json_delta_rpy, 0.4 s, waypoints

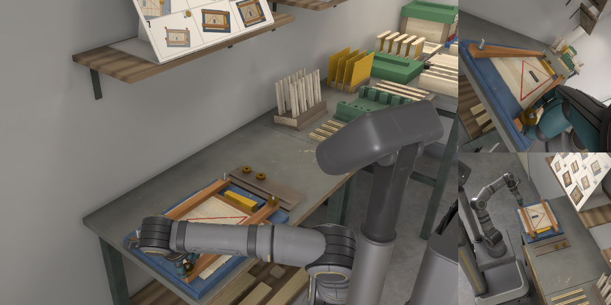R 317 205 61, 1 0 -100, 23 -97 0, 17, tips 10 19 104, 13 60 106, 6 38 53. Base. Camera -221 674 807, 56 -64 -53, -75 -66 -1

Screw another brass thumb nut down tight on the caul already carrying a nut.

{"arm": {"position": {"x": -0.1, "y": -0.3, "z": -1.2}, "rotation": {"roll": -0.4, "pitch": 0.5, "yaw": 58.4}, "grip": 0.28, "thumb": {"thumb_x": 2.6, "thumb_y": -4.8, "thumb_z": 0.0}, "index": {"index_x": 0.2, "index_y": 3.1, "index_z": 0.0}, "middle": {"middle_x": -1.0, "middle_y": -1.1, "middle_z": 8.8}}, "base": {"forward": 0.0, "left": 0.3, "turn_left": 0.0}}
